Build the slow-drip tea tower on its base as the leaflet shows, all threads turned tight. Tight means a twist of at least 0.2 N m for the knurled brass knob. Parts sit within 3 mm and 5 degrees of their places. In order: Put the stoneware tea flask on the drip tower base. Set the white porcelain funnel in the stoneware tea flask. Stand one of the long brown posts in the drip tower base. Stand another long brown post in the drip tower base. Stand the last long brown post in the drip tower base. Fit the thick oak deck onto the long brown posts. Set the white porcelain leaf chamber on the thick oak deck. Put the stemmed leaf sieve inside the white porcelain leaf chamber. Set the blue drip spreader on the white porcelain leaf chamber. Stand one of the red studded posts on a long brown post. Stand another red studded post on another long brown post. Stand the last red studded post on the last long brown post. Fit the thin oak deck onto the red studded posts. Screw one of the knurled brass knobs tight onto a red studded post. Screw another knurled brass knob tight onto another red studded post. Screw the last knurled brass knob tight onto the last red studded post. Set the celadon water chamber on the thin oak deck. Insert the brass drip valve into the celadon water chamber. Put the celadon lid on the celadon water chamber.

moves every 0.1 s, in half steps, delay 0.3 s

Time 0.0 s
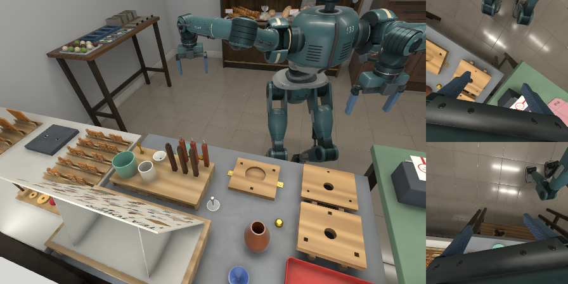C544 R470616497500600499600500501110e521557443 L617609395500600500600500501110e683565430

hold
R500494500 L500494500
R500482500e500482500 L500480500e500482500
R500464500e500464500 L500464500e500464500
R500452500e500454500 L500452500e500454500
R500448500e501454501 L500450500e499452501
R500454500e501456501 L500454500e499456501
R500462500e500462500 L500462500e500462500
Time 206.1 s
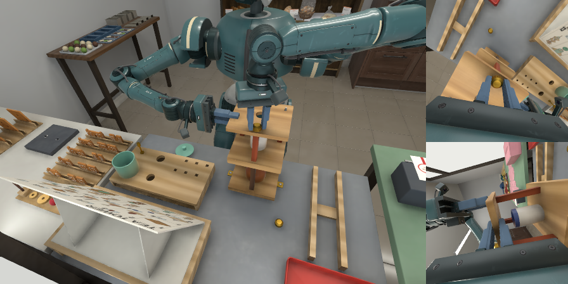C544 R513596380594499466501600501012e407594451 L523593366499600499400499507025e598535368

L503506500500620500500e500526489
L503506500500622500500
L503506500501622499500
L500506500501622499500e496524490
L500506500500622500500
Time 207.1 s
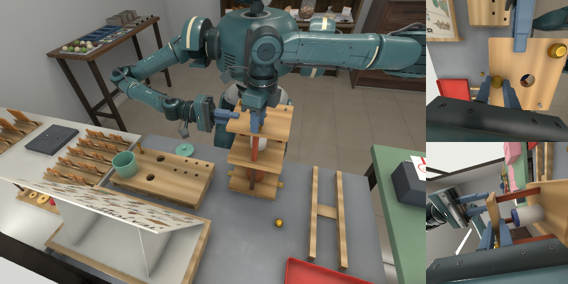C544 R513596380594500466501600501012e407594452 L523594366499600500563501578026e598548362

L500502503500614500500e499514496
L501502501500574500500
L500500500500534500500
hold
hold
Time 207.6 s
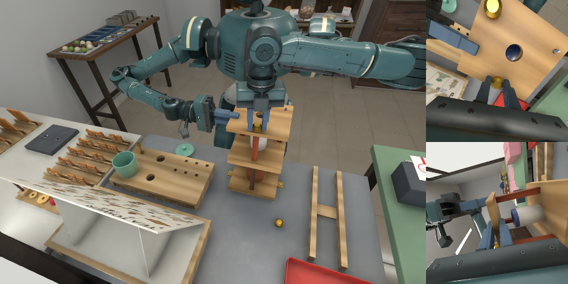C544 R513596380594500466501600501012e407594451 L523594366500600500599500485026e597553361

L500500500500516500500
L500500500500528500500
L500500500500522500500
hold
L500500500500502500500
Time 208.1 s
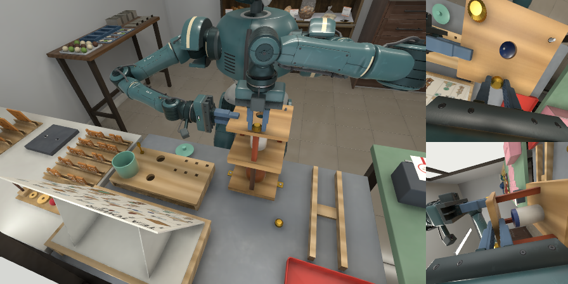C544 R513596380594500466501600501012e407594451 L523594366500600500595500470026e597554360

hold
L501500501500500500510
hold
hold
hold
hold
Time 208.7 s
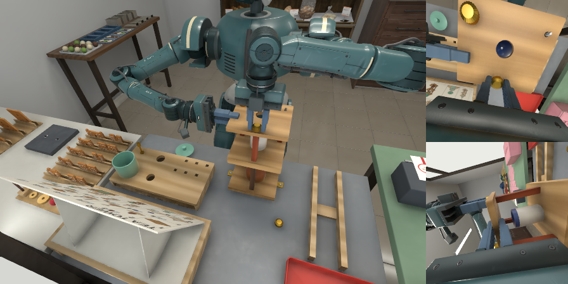C544 R513596380594500466501600501012e407594451 L523594366500600500593500464027e597555360

L499490499
L500480500
L500480500
L500486500
hold
hold
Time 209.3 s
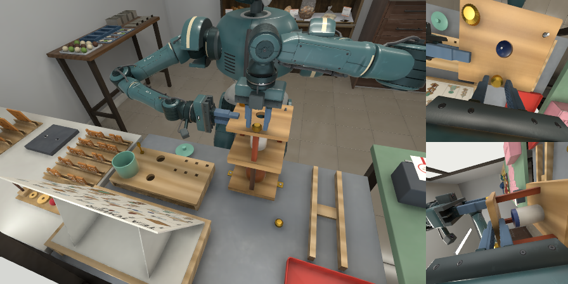C544 R513596380594500466501600501012e407594451 L523592366500600500593500464035e596554360

L501500499500500500485
hold
hold
hold
L500502500
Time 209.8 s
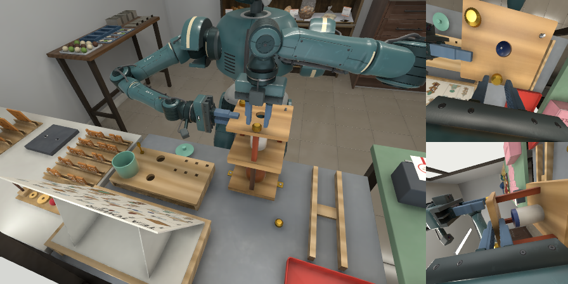C544 R513596380594500466501600501012e407594451 L523590366500600500593500464035e596553361

L500508500
L500514500
L500518500
L500524500
L500530500
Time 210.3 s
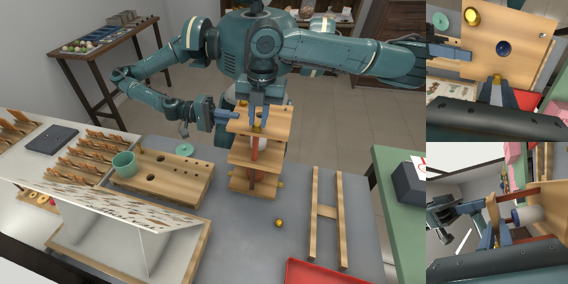C544 R513596380594500466501600501012e407594451 L523591366500600500593500464020e596553361

L501534499501500499490
L501534499501500499490
L501536499503504497500
L501536499503514497500
L503536500503528497500
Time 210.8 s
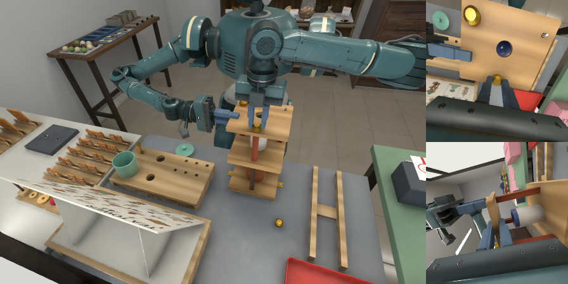C544 R513596380594499466501600501012e407594451 L523592366498600499593501464022e597554360

L503536500503536497500
L501536499503540497500
L501536499502540496500
L501534499502536496500
L503526500503522497500e499508499
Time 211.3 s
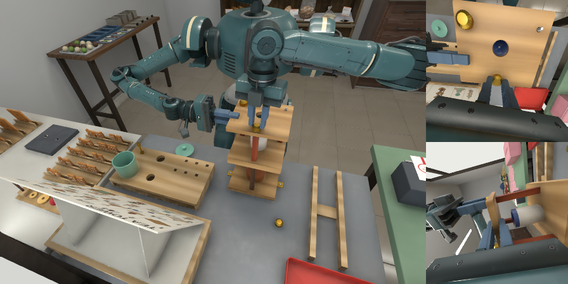C544 R513596381594499466501600501012e407594452 L523592366498600499587501450021e597555360

L503516500503510497510
L503506500e500490503
L500498500500502497520e498484504
L500486500e498482504
L500486500
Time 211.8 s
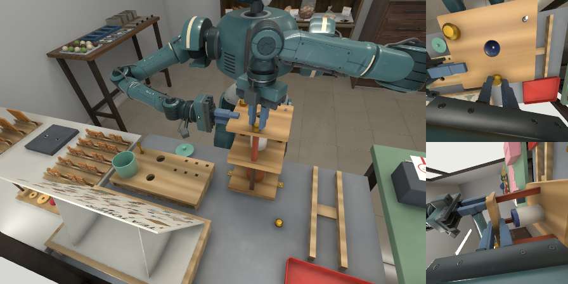C544 R513596381594499466501600501012e407594452 L523591366498600499573501432021e596555360

L500492500
hold
hold
hold
L501492499
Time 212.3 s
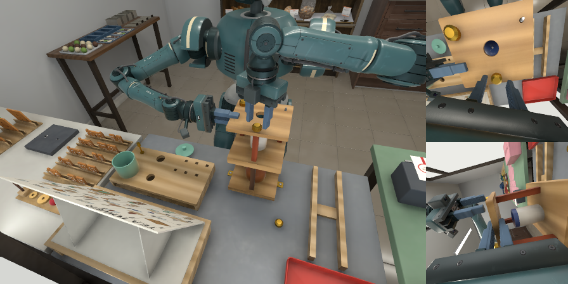C544 R513596380594500466501600501012e407594451 L523590366500600499573500431041e596552361

L503486497500494500500e504478507
L506490489500472500500e513470510
L512496478500446500500e517480509
L518500466501420501500e521490508
L522502459501404501500e524492508
L524504458500400500500e524492508
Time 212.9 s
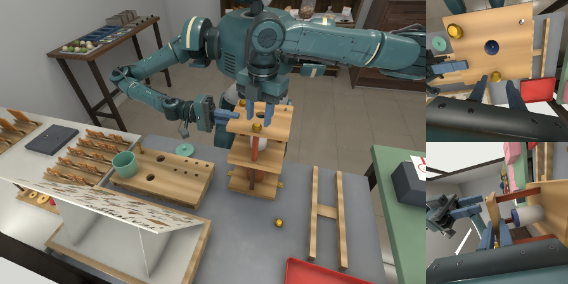C544 R513596380594500466501600501012e407594451 L524588365500600499578500438041e597548362

L522508459500402500500e520494506
L521512458500400500500
L522514457500398500500
L522514459500404500500
L518514466499416499500
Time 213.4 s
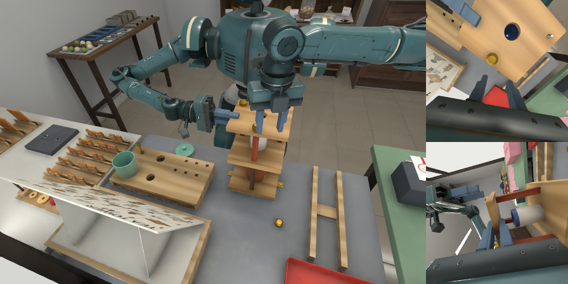C544 R513596380594500466501600501012e407594451 L529589355499600500599501516041e603546364

L513514476499438499500
L510520482500456500500e508500503
L512540480500454500500
L513564476500440500500
L515592472500422500500
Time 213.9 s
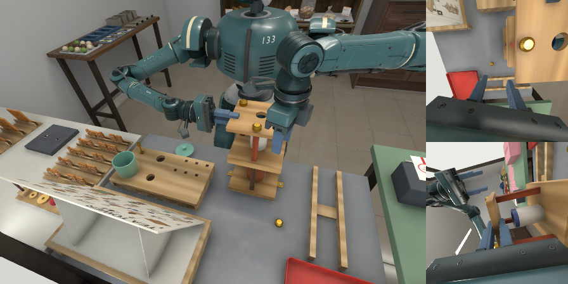C544 R513596380594500466501600501012e407594451 L534592346500600499558501582041e607547365

L516610471500414500500
L515622472500434500500
L510624479499462501500
L507626485499478501500
L506626489500480500500
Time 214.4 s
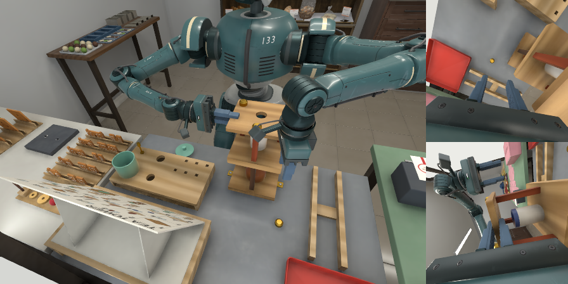C544 R513596380594500466501600501012e407594451 L538611339500600500501500600041e609553364

L504622493500482500500
L504612493499484501500
L503590494499486501500
L502564496500490500500
L500540497499494499500
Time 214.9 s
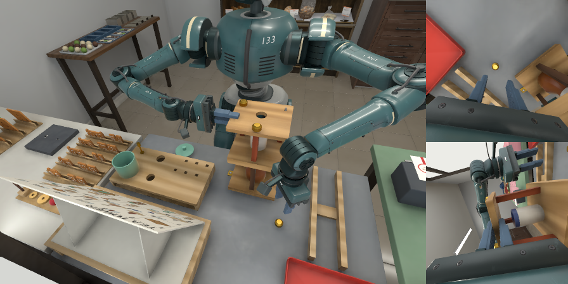C544 R513596380594500466501600501012e407594451 L540645335499600500475500597041e608569361

L501522499499496499500
L501510499
L500506500
L500502500
hold
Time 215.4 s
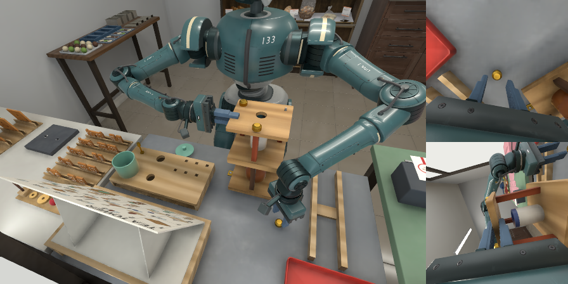C544 R513596380594500466501600501012e407594451 L541661334500600499466501594041e605577360

hold
hold
L500510500
L500522500
L501532501
L500536500
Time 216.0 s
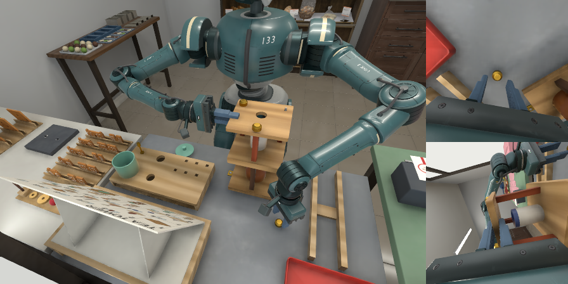C544 R513596380594500466501600501012e407594451 L541662334500600499466501594041e605577360

L500530500
L499518501
L500508500
hold
hold
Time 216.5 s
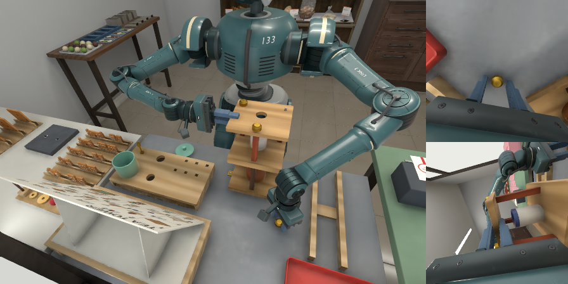C544 R513596380594500466501600501012e407594451 L541670334500600499466501594041e603581360

L500498500501500501473
hold
hold
hold
hold
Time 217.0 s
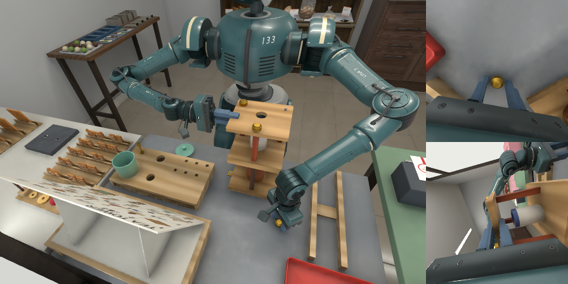C544 R513596380594499466501600501012e407594451 L541670334499600500466500594033e603582360

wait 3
L500486500
L501470501500498500500e508478500
L500442503499496501500e514464500
L500418506500494500500e518456502
Re500502500 L501396507500490500500e523448503
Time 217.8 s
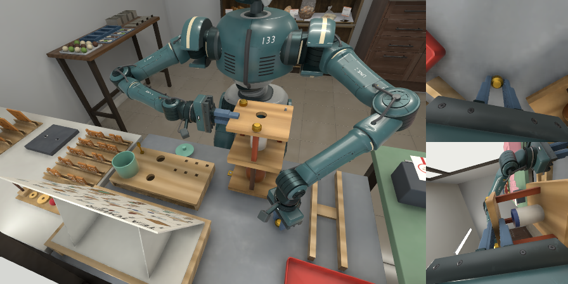C544 R513596380594499466501600501012e407594451 L541669334499600500466500594025e603581360

L501384510500488500500
L501378510501488499500
L500376508501490499500
L503378511501490499500
L502380517500486500500
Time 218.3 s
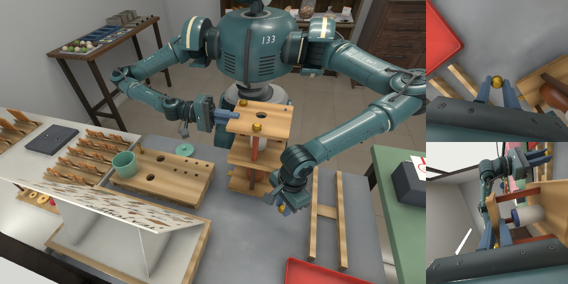C544 R513596380594499466501600501012e407594452 L541646335499600499460501592025e609569361

L502380523500474500500e510444516
L504382527500462500500e508444517
L505394531501456499500e507448519
L505410534501454499500
L504434530500460500500
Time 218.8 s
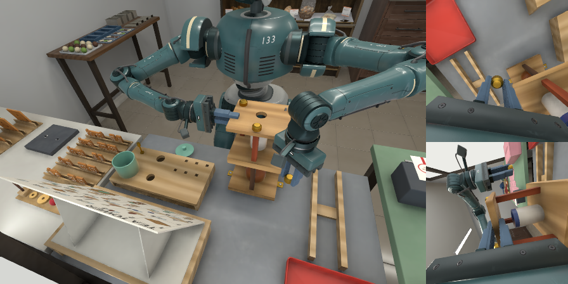C544 R513596380594499466501600501012e407594452 L542614339499600499447500585025e613555364

L502456526500466500500
L503474535500454500500
L506482550500434500500
L510486565501416501500
L511484575501404501500e521470524
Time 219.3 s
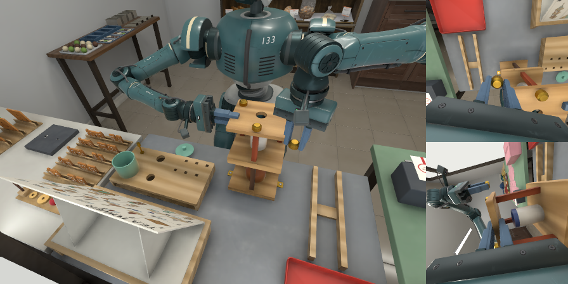C544 R513596380594500466501600501012e407594451 L543592347499600499419500559025e615545369

L510484579501398499500e518462527
L510484579501398499500e514462529
L511484578501398501500e511464531
L511484575501402501500
L507486562501416501500
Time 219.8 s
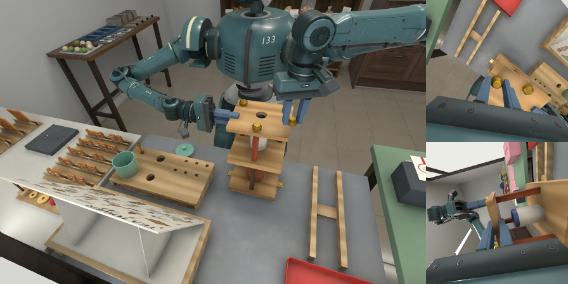C544 R513596380594500466501600501012e407594452 L545588365499600498401499486025e619538374

L505490548501436499500
L504494530501458499500
L502496517500476500500
L501498510501488501500
hold
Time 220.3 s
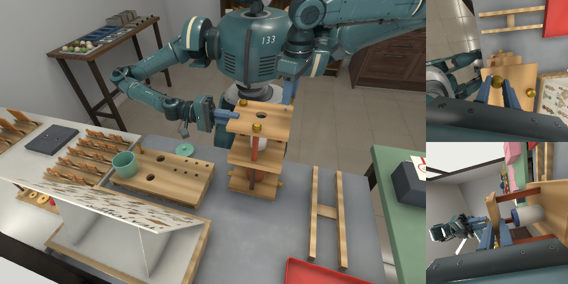C544 R513596380594499466501600501012e407594452 L547584383500600499440499420025e622529382

L500498500500498500500
hold
hold
hold
L500508500
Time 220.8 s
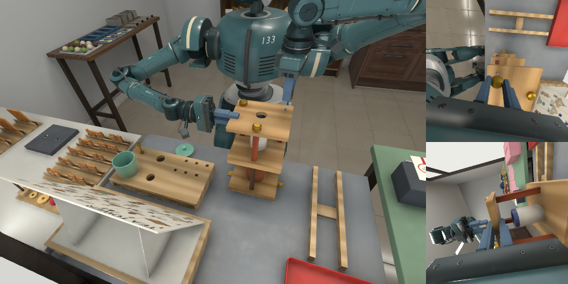C544 R513596380594499466501600501012e407594452 L547584385500600499451499413025e622528383

L500516500
L500526500
L501532501
L501532501
L500526500
L500520500
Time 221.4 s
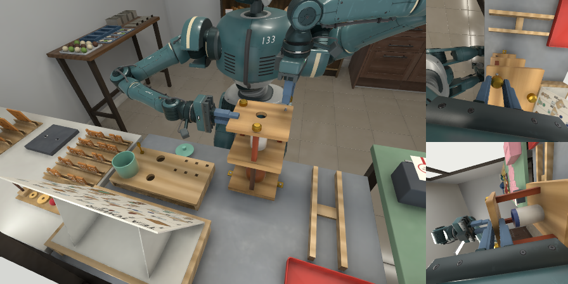C544 R513596380594499466501600501012e407594452 L547587385500600499451499413025e622529382

L500514500
L500508500
hold
hold
L500504500500550500500e500508494
